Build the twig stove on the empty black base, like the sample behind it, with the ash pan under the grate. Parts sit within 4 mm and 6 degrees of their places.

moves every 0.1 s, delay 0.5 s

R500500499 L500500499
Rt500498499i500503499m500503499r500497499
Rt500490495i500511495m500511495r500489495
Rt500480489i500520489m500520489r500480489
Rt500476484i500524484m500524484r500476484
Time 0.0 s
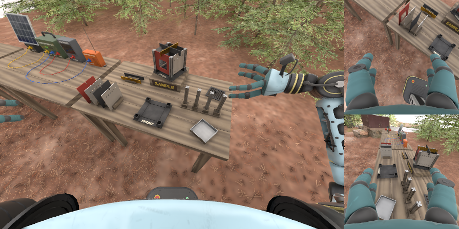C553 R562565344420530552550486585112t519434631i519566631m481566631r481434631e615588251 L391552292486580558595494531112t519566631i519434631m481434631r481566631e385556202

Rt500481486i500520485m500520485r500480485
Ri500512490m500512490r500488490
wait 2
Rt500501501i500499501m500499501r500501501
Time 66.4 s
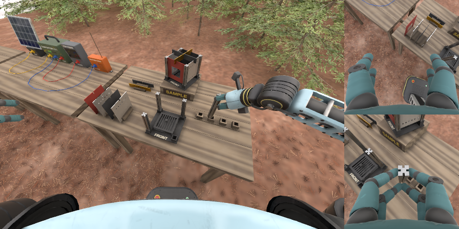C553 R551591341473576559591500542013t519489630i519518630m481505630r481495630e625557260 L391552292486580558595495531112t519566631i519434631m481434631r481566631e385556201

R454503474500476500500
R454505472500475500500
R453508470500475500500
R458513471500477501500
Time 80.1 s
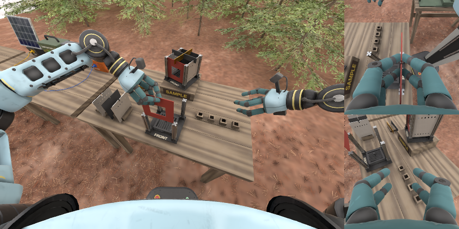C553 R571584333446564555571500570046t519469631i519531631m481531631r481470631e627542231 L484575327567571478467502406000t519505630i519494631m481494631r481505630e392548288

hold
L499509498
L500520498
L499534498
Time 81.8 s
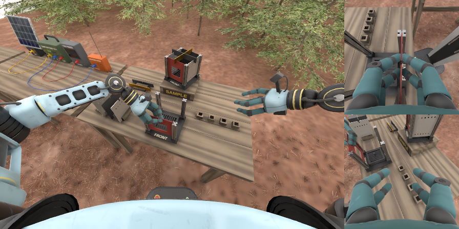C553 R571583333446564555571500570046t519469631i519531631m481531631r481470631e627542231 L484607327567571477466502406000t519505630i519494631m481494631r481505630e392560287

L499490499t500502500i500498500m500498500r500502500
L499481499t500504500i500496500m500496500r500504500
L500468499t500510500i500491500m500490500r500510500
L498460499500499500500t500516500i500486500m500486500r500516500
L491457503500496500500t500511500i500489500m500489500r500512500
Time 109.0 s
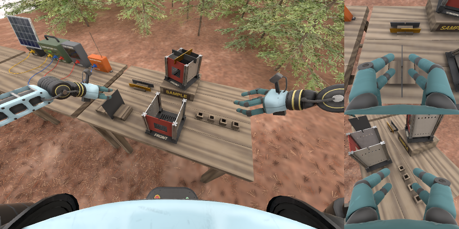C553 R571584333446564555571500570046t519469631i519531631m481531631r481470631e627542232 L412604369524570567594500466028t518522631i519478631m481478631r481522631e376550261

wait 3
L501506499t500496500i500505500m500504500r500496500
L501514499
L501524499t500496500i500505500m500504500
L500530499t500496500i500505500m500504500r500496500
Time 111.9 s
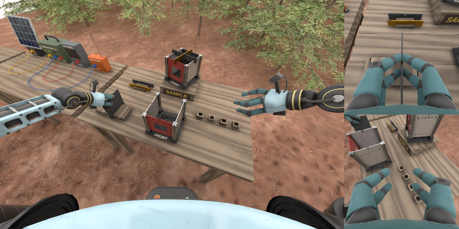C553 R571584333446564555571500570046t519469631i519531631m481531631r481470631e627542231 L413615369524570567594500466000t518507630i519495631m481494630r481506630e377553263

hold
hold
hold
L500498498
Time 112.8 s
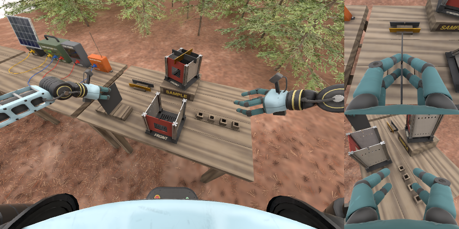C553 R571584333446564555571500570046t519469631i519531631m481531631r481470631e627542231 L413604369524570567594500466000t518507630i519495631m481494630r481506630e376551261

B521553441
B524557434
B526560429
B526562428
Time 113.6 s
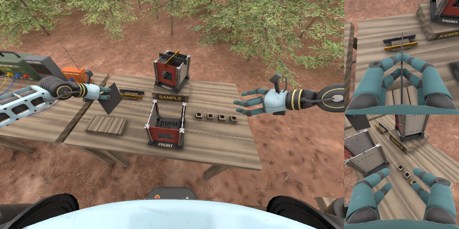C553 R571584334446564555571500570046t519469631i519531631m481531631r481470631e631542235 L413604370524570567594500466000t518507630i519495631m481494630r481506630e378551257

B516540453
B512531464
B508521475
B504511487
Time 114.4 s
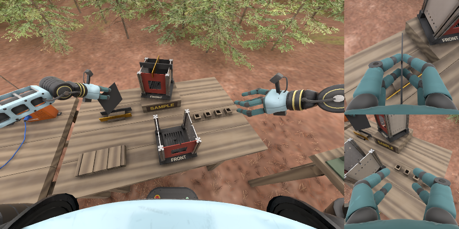C553 R572584333447565555571500570046t519469631i519531631m481531631r481470631e628542231 L414604369524570567594500466000t518507630i519495631m481494630r481506630e377551261

hold
L507495496500503500500i500538468m500534474
L517489491500506500500
L532481485500510500500
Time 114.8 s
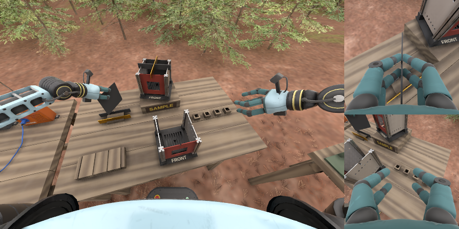C553 R571584333446564555571500570046t519469631i519531631m481531631r481470631e627542231 L413604369524570567594500466000t518507630i519495631m481494630r481506630e376551261

L544475480500514500500
L553471477500517500500
L557469475500519499500
L559469475500520499500
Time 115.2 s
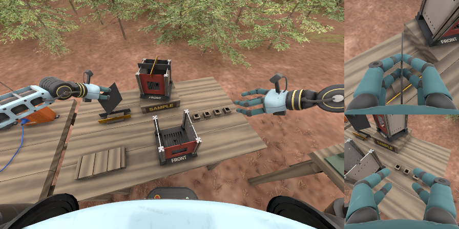C553 R571584333446565555571500570046t519469631i519531631m481531631r481470631e628542231 L414604369525571566594500465000t518507630i519495631m481494630r481506630e376551261

L559468474500521499500
L560468474500521500500
L560468474500521500500
L560468474500521499500e510488522
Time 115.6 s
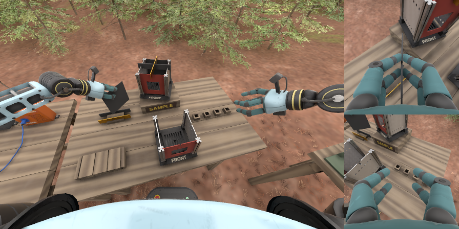C553 R571584333446564555571500570046t519469631i519531631m481531631r481470631e627542232 L430595362536571561586500450000t518507630i519495631m481494630r481506630e376550260

L560469474499520499500
L560469474499520499500
L560470474500521499500
L560472474500521499500
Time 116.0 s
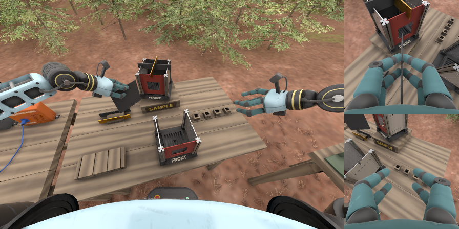C553 R571584333446564555571500570046t519469631i519531631m481531631r481470631e627542232 L449586354548571552573500432000t518507630i519495631m481494630r481506630e377548264

L561473474500521499500
L561477473500521499500t501474483i500539467r500466474
L559482474500520499500e528489534
L549493478500517499500e525492528
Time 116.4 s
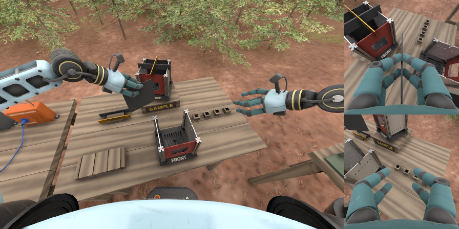C553 R571584333446564555571500570046t519469631i519531631m481531631r481470631e627542232 L469576346559571539556499417000t518507630i519495631m481494630r481506630e381544272

L536504484500512500500
L520511490500507500500
L509512494
L502508497
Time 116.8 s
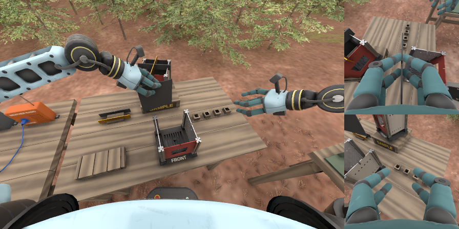C553 R571584333446564555571500570046t519469631i519531631m481531631r481470631e627542232 L488569338566570525536499407000t518507630i519495631m481494630r481506630e388541283

hold
hold
hold
hold
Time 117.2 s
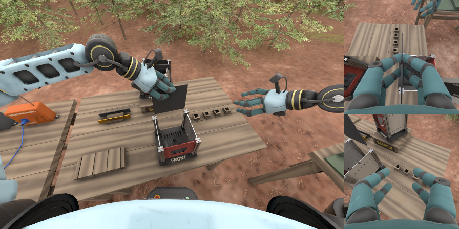C553 R571584333446564555571500570046t519469631i519531631m481531631r481470631e627542231 L498571334568571518526499403000t519507630i519495631m481494630r481506630e393540288

L499501498500500499500
L498504497
L498507497
L498508498
L499509499
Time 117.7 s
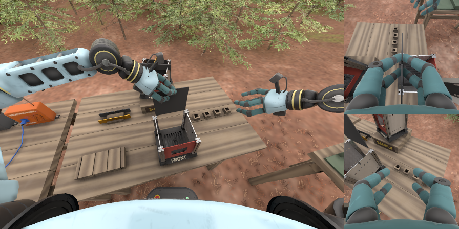C553 R571584333446564555571500570046t519469631i519531631m481531631r481470631e627542231 L498573334569571517526499403000t519507630i519495631m481494630r481506630e393541288

L499510499
L499516498
L499523498
L499534498i500539466m500534475
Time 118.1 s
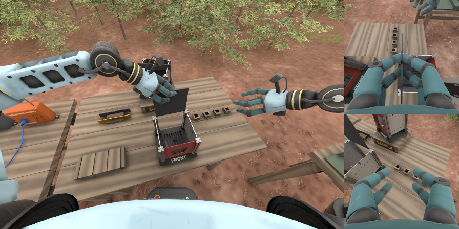C553 R571584333446564555571500570046t519469631i519531631m481531631r481470631e627542231 L498574334569570517526498403000t519507630i519495631m481494630r481506630e392541288

L499544498
L499550499
L499553499e501518502
L499551498e502518502
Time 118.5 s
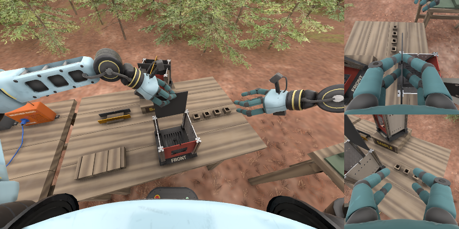C553 R571584333446564555571500570046t519469631i519531631m481531631r481470631e627542231 L498578334569570517526498403000t519507630i519495631m481494630r481506630e392543288

L499546498e502516502
L498535498e503513502
L498523498e502510501
L499512498e501503501
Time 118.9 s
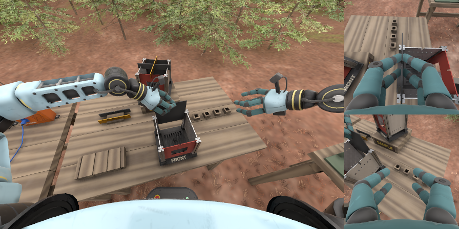C553 R571584333446564555571500570046t519469631i519531631m481531631r481470631e627542231 L498595334569570517525498403000t519507630i519495631m481494630r481506630e392549289

L499505498
hold
hold
hold
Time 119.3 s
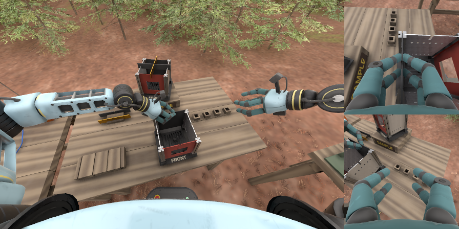C553 R571584333446564555571500570046t519469631i519531631m481531631r481470631e627542231 L498607334569570517525498403000t519507630i519495631m481494630r481506630e393553289

Lt500480488i500532476m500527483r500473482
L500498499t500493497i500512494m500510496r500490496
L500491499t500501500i500499500m500499500r500501500
L500481499t500503500i500497500m500497500r500503500
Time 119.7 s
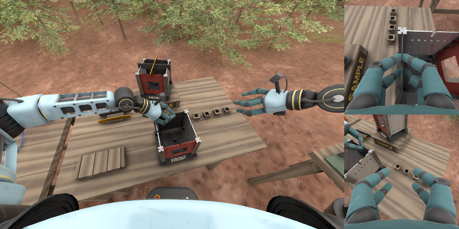C553 R571584333446564555571500570046t519469631i519531631m481531631r481470631e627542232 L498609334569570517525499403000t519507630i519495631m481494630r481506630e393554290

L500469499t500505500i500495500m500495500r500505500
L497461499t500515499i500484499m500485499r500514499
L489461502500501502500t500512500i500486500m500487500r500513500
L478467507499501504500
L462479513498501508500t500502501r500504500
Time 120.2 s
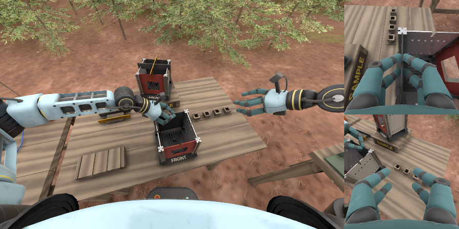C553 R571584333446564555571500570046t519469631i519531631m481531631r481470631e627542231 L498607334569570517526498403000t518509631i519492631m481492631r481509631e393553289

L448490519497500511500
L438500522497500513500
L434506523496500515500e490495488
L432511523496500515500e493496491
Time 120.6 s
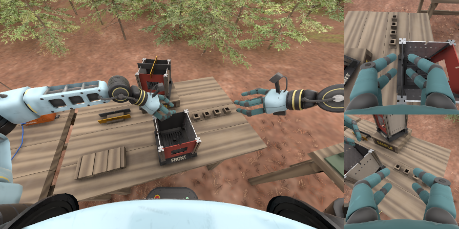C553 R571584333446564555571500570046t519469631i519531631m481531631r481470631e627542232 L495595335568571517525499403026t518521630i519479631m481479631r481521631e391549288

L432514523496500516500e495495493
L432517523497500516500
L433518523497500516500
L434519524497500516500
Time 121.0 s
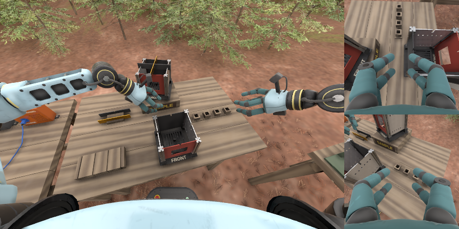C553 R571584333446564555571500570046t519469631i519531631m481531631r481470631e627542232 L478594341559580514525499403028t518522631i519478631m481478631r481522631e387548283

L434520524496500516500
L435523523496500515500
L435526522497500515500
L436530521497500515500
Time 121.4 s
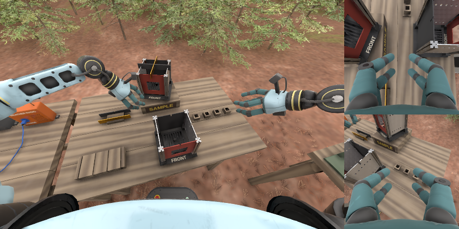C553 R571584333446564555571500570046t519469631i519531631m481531631r481470631e627542232 L459598348547588511525499403028t518522631i519478631m481478631r481522631e386547281

L438535521497500515500e511505514
L443541520497500514500e515507517
L449546517498500513500
L462549513499500510500
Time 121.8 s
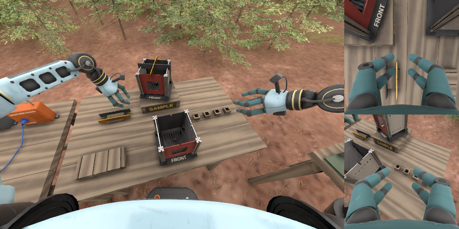C553 R571584333446564555571500570046t519469631i519531631m481531631r481470631e627542232 L438605356532594507525499403028t518522631i519478631m481478631r481522631e387547282

L474546508500500507500
L486537503
L493526500500500503500
L498515499
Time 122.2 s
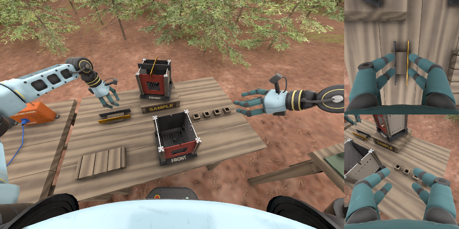C553 R571584333446564555571500570046t519469631i519531631m481531631r481470631e627542232 L419616362518598503525499403028t518522631i519478631m481478631r481522631e390550286

hold
hold
L500500499
hold
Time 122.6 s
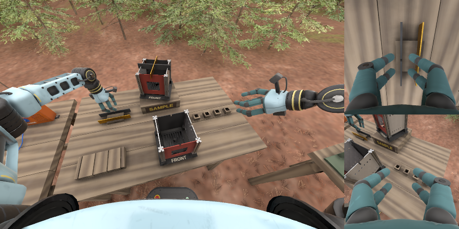C553 R571584333446564555571500570046t519469631i519531631m481531631r481470631e627542231 L410631365511599502525499403028t518522631i519478631m481478631r481522631e394555290

hold
L500503499t500495500i500505500m500504500r500496500
L500507499
L500512499t500494500i500505500m500504500r500496500
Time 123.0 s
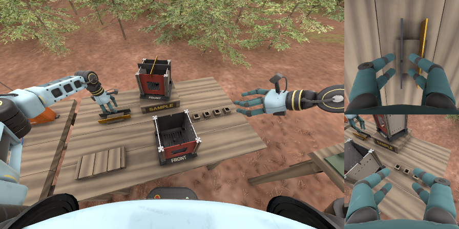C553 R571584333446564555571500570046t519469631i519531631m481531631r481470631e627542231 L410632365510599502525499403028t518522631i519478631m481478631r481522631e395556291

L500515499t500494500i500505500m500504500r500496500
L500515500501500500500t500495500i500505500m500504500r500496500
L500513499t500494500i500505500m500504500r500496500
L500508499t500494500i500505500m500504500r500496500
Lt500494500i500505500m500504500r500496500
Lt500494500i500505500m500504500r500496500
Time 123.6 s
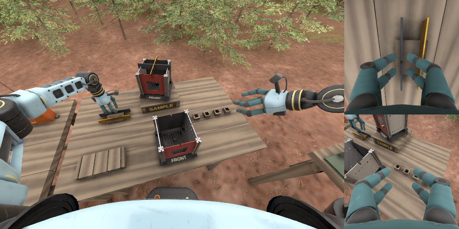C553 R571584333446564555571500570046t519469631i519531631m481531631r481470631e627542231 L410634365510599502525499403019t518517631i519482631m481481631r481519631e395557291

Lt500499500i500505500m500504501r500496501
Li500500499m500504500r500496500
Lt500500499i500500499m500505500r500495500
Lm500506500r500495500
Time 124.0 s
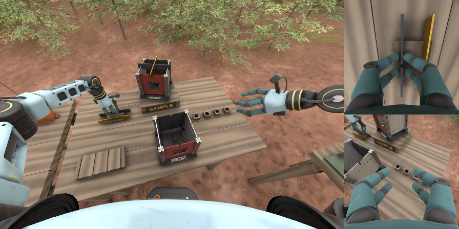C553 R571584333446564555571500570046t519469631i519531631m481531631r481470631e627542231 L410639365510599503525500403005t518509631i519488631m481486631r481514631e396559292

Lt500492496i500511496m500509496r500492496
Lt500482491i500526487m500523487r500477487
Lt500474484i500536475m500535474r500465474
L499500499t500473482i500537472m500537471r500463471
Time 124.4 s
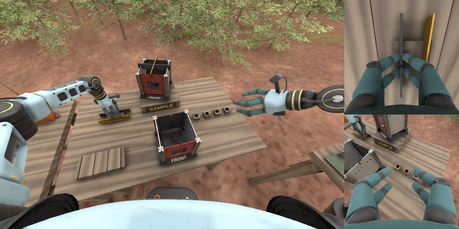C553 R571584333446564555571500570046t519469631i519531631m481531631r481470631e627542232 L410639365510599503525500403003t518509632i519490632m481490631r481510631e396559292

hold
L500495499t500474483r500464472
L500486499
L500471499
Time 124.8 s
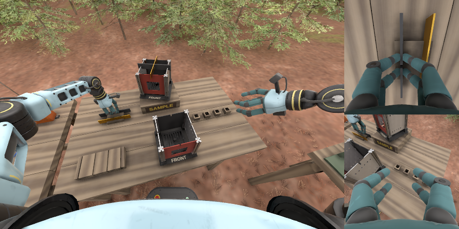C553 R571584333446564555571500570046t519469631i519531631m481531631r481470631e627542231 L410639365510599503525500403000t518507631i519492630m481493631r481507631e396559292

L501454499
L506443496
L515436491
L525438485
L535442480e491476490
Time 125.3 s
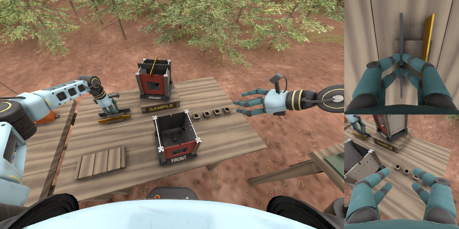C553 R571584333446564555571500570046t519469631i519531631m481531631r481470631e627542231 L410637365510599503525500403000t518506630i519492630m481493631r481507631e396558291

L543449476e494477492
L549456472
L554463470
L557469468
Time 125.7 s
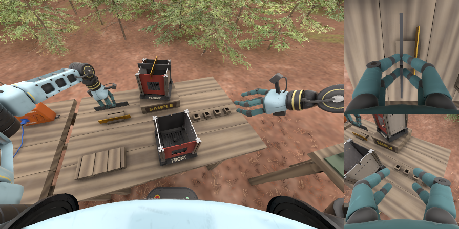C553 R571584333446564555571500570046t519469631i519531631m481531631r481470631e627542231 L414618363510599503525501403000t518506630i519492631m481493631r481507631e391550287

L559473467
L560477466
L560480465t500475485m500536471
L561482465
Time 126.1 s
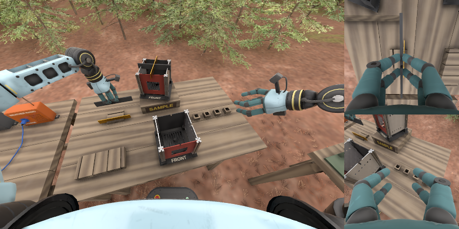C553 R571584333446564555571500570046t519469631i519531631m481531631r481470631e627542231 L428603356510599504525501403000t518506630i519492631m481493631r481507631e389543285

L562484465e519487516
L562485465499501499500e523486518
L562487465e527486520
L562488465e530487521
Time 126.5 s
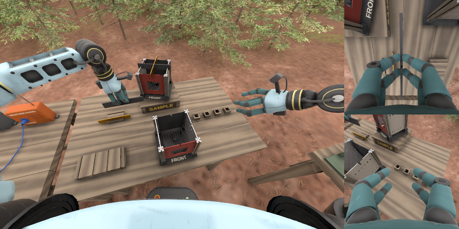C553 R571584333446564555571500570046t519469631i519531631m481531631r481470631e627542231 L445596347510599504525501403000t518506630i519492631m481493631r481507631e390541286

L563490465e534487522
L563491464e538488522
L562495465e543490522
L561499465e545490520
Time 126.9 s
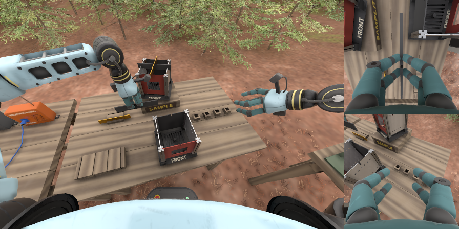C553 R571584333446564555571500570046t519469631i519531631m481531631r481470631e627542231 L464591337510599503525501403000t518506630i519492630m481493631r481507631e395537290

L554506469
L542514475
L527518483
L514517490
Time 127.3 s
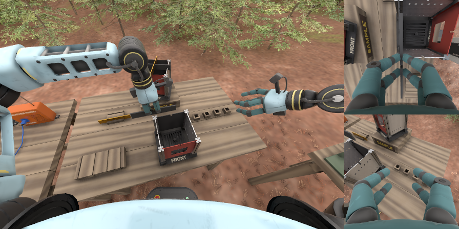C553 R571584333446564555571500570046t519469631i519531631m481531631r481470631e627542232 L487588325510599503524500403000t518506630i519492630m481493631r481507631e408532298

L505513495i500537471
hold
hold
hold
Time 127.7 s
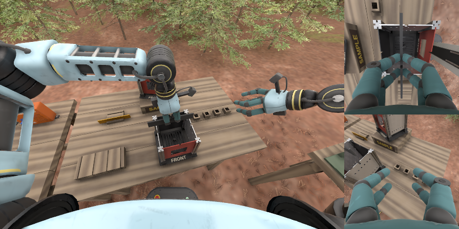C553 R571584333446564555571500570046t519469631i519531631m481531631r481470631e627542232 L500590317510599503524500403000t518506630i519492630m481493631r481507631e418530303

hold
hold
hold
hold
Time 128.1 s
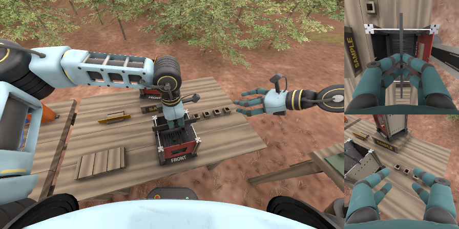C553 R571584333446564555571500570046t519469631i519531631m481531631r481470631e627542231 L503595316510599503524500403000t518506630i519492630m481493631r481507631e422532304

L498499499
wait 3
L499501499502500500500
L499503498503500500500
L499506498
L499508498502500500500
L499509499
L499510499t500476486m500536470r500464471
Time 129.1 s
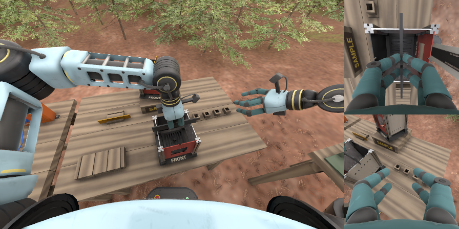C553 R571584333446564555571500570046t519469631i519531631m481531631r481470631e627542231 L503595316511599503524500403000t518506630i519492630m481493631r481507631e421532304

L499510499
L499510499
L499507498
L499504498
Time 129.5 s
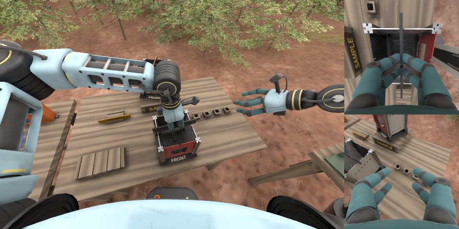C553 R571584333446564555571500570046t519469631i519531631m481531631r481470631e627542232 L503597316510599505524503403000t518506630i519492630m481493631r481507631e422533304

hold
hold
Lt500481490i500530480m500529480r500471480
L499498499t500493498i500511495m500511495r500489495
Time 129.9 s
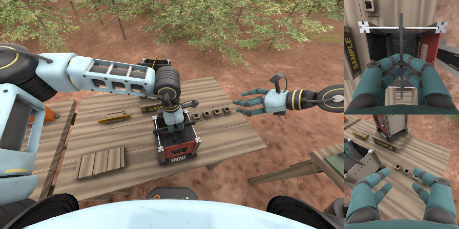C553 R571584333446564555571500570046t519469631i519531631m481531631r481470631e627542232 L503601316510599506524503403000t518507631i519492630m481493631r481507631e422534305

L499491499t500501500i500499500m500499500r500501500
L498482500t500503500i500497500m500497500r500503500
L494473502t500505500i500495500m500495500r500505500
L487468504t500513499i500487499m500488499r500513499
L471475510i500490500m500489500r500511500
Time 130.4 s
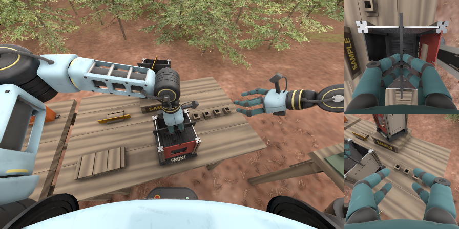C553 R571584333446564555571500570046t519469631i519531631m481531631r481470631e627542232 L503601316510599506524503403000t518507631i519492631m481492631r481508631e422535305

L455485517t500508500m500492500
L443496522499500500500r500503500e455505480
L437504525e454508477
L435509525
